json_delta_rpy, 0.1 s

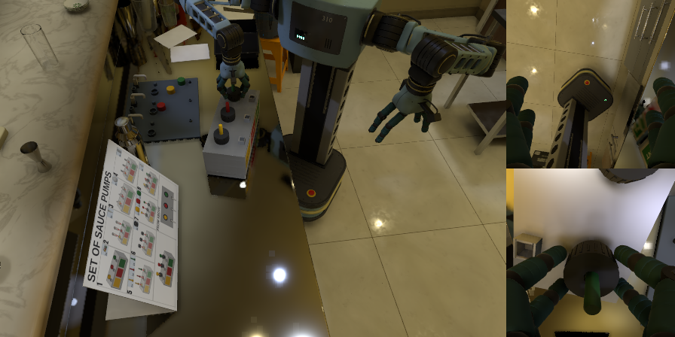R 353 -190 161, 0 1 -100, 60 -80 -1, 43, tips 19 -30 131, 19 30 130, -19 30 131, -19 -29 131. L 422 380 338, 0 0 -100, 73 -69 0, 112, tips 19 66 131, 19 -66 131, -19 -66 131, -19 66 131. Base. Camera 1162 379 1000, -52 -31 -80, -51 86 0

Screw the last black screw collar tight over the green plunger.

{"right": {"position": {"x": -0.2, "y": 0.6, "z": -0.5}, "rotation": {"roll": 0.1, "pitch": 0.0, "yaw": 11.8}}}
